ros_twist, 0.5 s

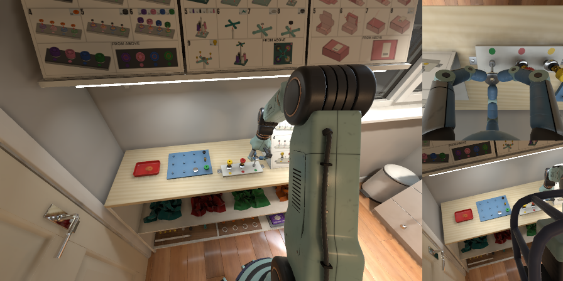R 417 -254 80, 0 0 -100, 73 68 0, 22, tips 0 -20 132, 16 9 132, -17 9 133. Base. Head -25 42. Camera 48 175 666, 67 -31 -67, -42 -91 0

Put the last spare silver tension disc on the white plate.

twist: {linear: {x: 0.000, y: -0.001, z: -0.025}, angular: {x: 0.00, y: 0.00, z: 0.00}}
gripper: {position: 0.007}
thumb: {thumb_x: 0.000, thumb_y: 0.000, thumb_z: 0.000}
index: {index_x: 0.000, index_y: 0.000, index_z: 0.000}
middle: {middle_x: 0.000, middle_y: 0.000, middle_z: 0.000}
cmd_vel: {linear: {x: 0.000, y: 0.000}, angular: {z: 0.000}}
head: {pan: 0.00, tilt: 0.00}
